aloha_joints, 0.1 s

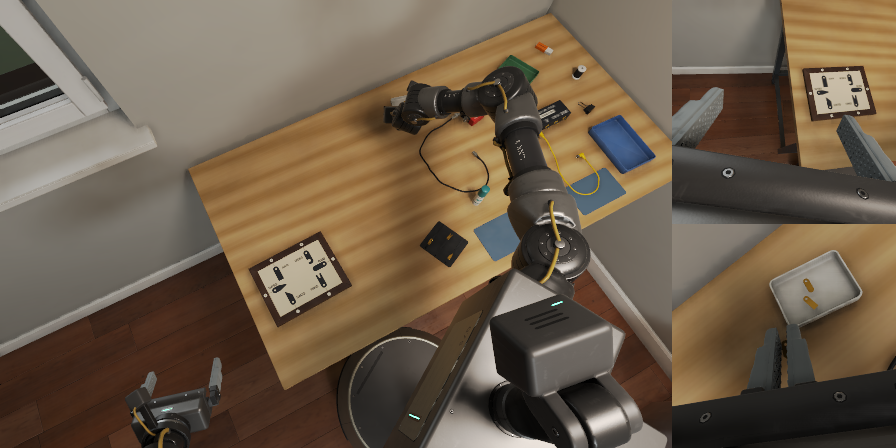R joints 79 61 -121 74 -36 -34 -20, 546 -688 71, 36 -55 -75, -84 -54 0, 8. L joints 93 64 -75 131 -61 -5 -66, 509 242 377, 50 -50 -71, -70 -71 0, 110. Torso joints 820. Base. Camera 260 101 1188, 20 -30 -93, -84 -55 -1
[1.621, 1.115, -1.300, 2.291, -1.073, -0.096, -1.151, 1.00, 1.380, 1.064, -2.109, 1.291, -0.633, -0.598, -0.350, 0.07, 0.820, 0.000, 0.000, 0.000]

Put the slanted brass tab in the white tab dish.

[1.621, 1.115, -1.301, 2.290, -1.073, -0.095, -1.153, 1.00, 1.323, 1.058, -2.108, 1.112, -0.556, -0.489, -0.411, 0.06, 0.820, 0.000, 0.000, 0.000]
